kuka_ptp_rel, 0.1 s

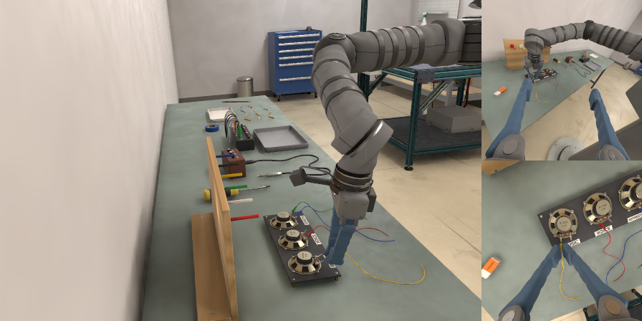R joints 90 31 -107 85 -124 95 69, 595 -200 49, 4 -15 -99, -67 -74 9, 2. L joints 20 35 -3 136 -109 89 -43, 392 79 296, 16 -94 -29, -97 -20 11, 124. Camera 1100 206 505, -55 -75 -37, -79 61 -6

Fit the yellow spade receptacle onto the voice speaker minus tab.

R: PTP_REL {A1 1.24, A2 2.91, A3 0.68, A4 3.25, A5 0.60, A6 0.03, A7 -0.74}
R: GRIP(0.0)
L: PTP_REL {A1 0.03, A2 -0.01, A3 -0.04, A4 0.07, A5 -0.06, A6 -0.01, A7 0.09}
